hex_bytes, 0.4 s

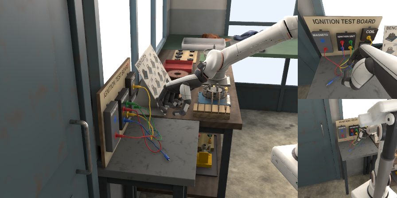R 80 579 1130, -27 85 -46, -83 3 55, 11, tips 24 44 155, 25 90 157, 9 61 105, -14 57 94, -30 55 84. Base. Camera 724, 0 41 91, 100 1 0

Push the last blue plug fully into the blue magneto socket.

82E707A7E8CA788491EB2800800800800800800800800800800800800800800800800800800
